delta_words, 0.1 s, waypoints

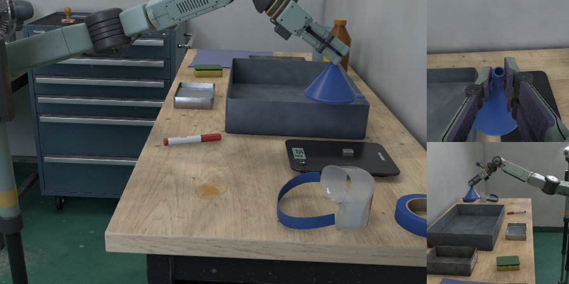R 271 216 1095, 81 58 -10, -11 -1 -99, 16. Camera 439, 1 37 93, 100 -3 0

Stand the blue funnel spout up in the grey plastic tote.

R left 14 up 2 away 103 tipnear 1 ccw 3 close 16
